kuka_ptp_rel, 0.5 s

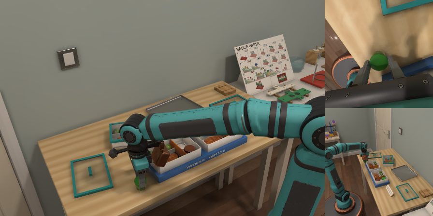R joints -37 -10 119 0 71 140, 441 286 40, 1 0 -100, 97 -22 0, 44. Base. Camera -297 609 812, 74 -43 -51, -52 -85 -4

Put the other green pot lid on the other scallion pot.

PTP_REL {A1 0.01, A2 -0.20, A3 -0.28, A4 -0.29, A5 0.08, A6 0.08}
GRIP(34.2)
